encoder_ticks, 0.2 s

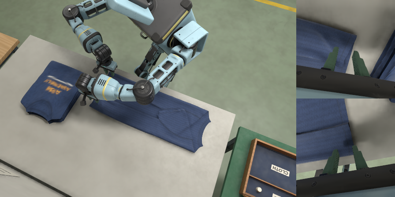R joints 113 21 -92 114 83 -87 68, 402 -33 852, 0 1 -100, 43 -90 -1, 33. L joints 116 14 -94 73 -92 84 -96, 579 52 851, 0 0 -100, 41 -91 0, 35. Torso joints 381. Base. Camera 666 644 1980, -27 -31 -91, -76 65 0
3329,2287,996,3342,2989,1055,2816,33,3366,2204,974,2882,1007,3004,958,35,381,0,0,2048

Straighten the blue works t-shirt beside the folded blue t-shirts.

3309,2283,982,3330,2963,1069,2811,33,3348,2212,966,2883,994,2986,954,35,381,0,0,2048
